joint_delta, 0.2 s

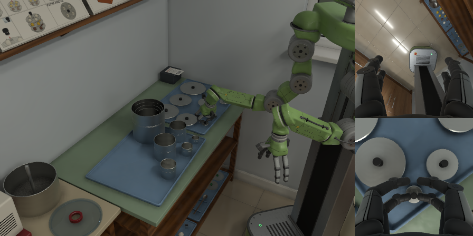R joints 35 -11 35 70 135 93 -69, 406 -514 29, 6 -40 -92, -99 -14 -1, 11, tips 19 -14 131, 18 13 130, -18 14 130, -18 -13 131. L joints -8 -57 94 80 109 160 -153, 355 158 228, 0 0 -100, 0 -100 0, 126, tips 18 74 147, 18 -74 147, -18 -74 147, -18 74 147. Torso joints 791. Base. Camera 1014 1064 1177, -23 -80 -56, -96 27 1

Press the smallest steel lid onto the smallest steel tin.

R500500500500500500500498t500500499i500497499m500498500r500503499 B500500500
